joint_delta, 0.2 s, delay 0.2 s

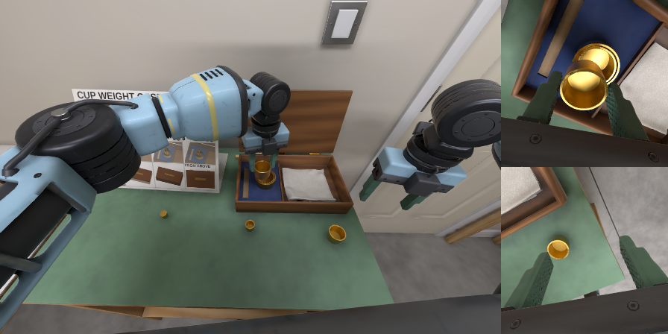R joints 127 72 -93 129 97 -94 77, 382 -319 150, 0 0 -100, -34 -94 0, 74. L joints 119 -5 -94 60 95 -89 75, 545 -71 110, -1 1 -100, 18 -98 -1, 49. Torso joints 417. Base. Camera 188 -7 484, 68 -6 -73, -8 -100 0

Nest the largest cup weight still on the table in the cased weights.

R499501499500500501499500 L497467502447495500481490 B500500500
